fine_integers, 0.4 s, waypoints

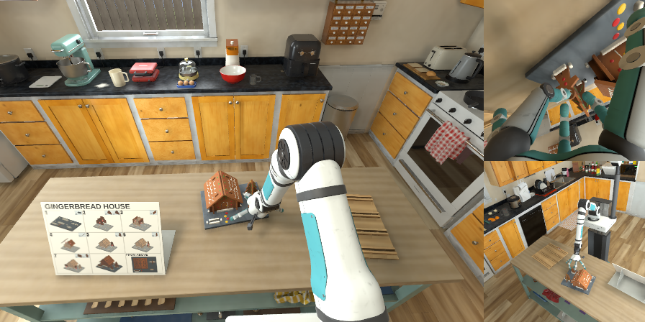R 643 103 937, 52 10 -85, 84 14 53, 43, tips 0 3 139, 112 -36 129, 25 34 147, -25 35 147, -112 -37 129. Base. Camera 27 185 1794, 73 -2 -68, -3 -100 0
64284,10343,93655,17582,20792,6107,4288,0,332,13882,11186,-3630,12931,2476,3436,14665,-2495,3458,14687,-11189,-3655,12928,0,0,0

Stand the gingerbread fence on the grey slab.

60698,4243,97212,17866,20474,5986,4349,0,311,13896,11160,-3614,12957,2462,3407,14637,-2466,3417,14628,-11181,-3660,12936,-3,-6,-2
